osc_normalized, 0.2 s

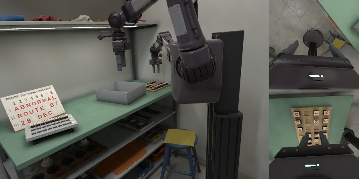R 197 -843 143, -3 2 -100, -82 57 3, 38. L 374 5 344, 0 0 -100, 0 -100 0, 110. Base. Camera 222 864 469, 11 -96 -27, -99 -9 -8

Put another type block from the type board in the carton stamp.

[-0.001, 0.002, 0.002, 0.000, 0.000, 0.000, 0.31, 0.001, 0.002, 0.000, 0.000, 0.000, 0.000, -1.00, -0.028, -0.022, -0.029]
